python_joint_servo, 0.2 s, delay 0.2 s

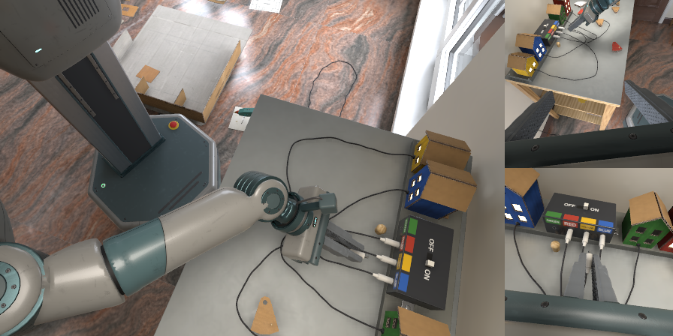R joints 80 13 -100 84 -147 51 72, 795 86 69, 70 31 -64, 41 -91 0, 11. L joints -13 63 49 128 -72 88 -16, 419 420 272, 46 -58 -67, -74 -67 7, 128. Torso joints 680. Base. Camera 717 -119 701, -28 30 -91, 74 67 -1
right.servo_j([1.395, 0.220, -1.739, 1.472, -2.573, 0.892, 1.265])
right.gripper.move(0.011)
left.servo_j([-0.234, 1.106, 0.859, 2.240, -1.248, 1.538, -0.278])
left.gripper.move(0.128)
torso.move(0.680)
base.move(0.000, 0.000, 0.000)

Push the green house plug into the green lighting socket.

right.servo_j([1.370, 0.013, -1.723, 1.293, -2.588, 0.954, 1.298])
right.gripper.move(0.000)
left.servo_j([-0.233, 1.106, 0.858, 2.241, -1.248, 1.537, -0.277])
